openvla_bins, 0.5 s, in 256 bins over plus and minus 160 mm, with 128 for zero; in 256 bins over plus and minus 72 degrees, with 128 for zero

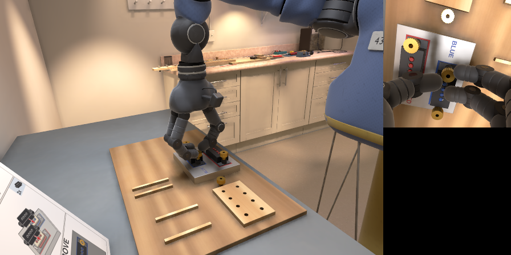R 12 59 572, 6 93 36, -83 25 -50, 7, tips 0 -18 159, 15 17 160, -15 7 158. Camera 319, -6 -93 -36

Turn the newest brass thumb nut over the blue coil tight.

125 131 126 124 57 101 27 128 127 128 128 128 128 128 135 130
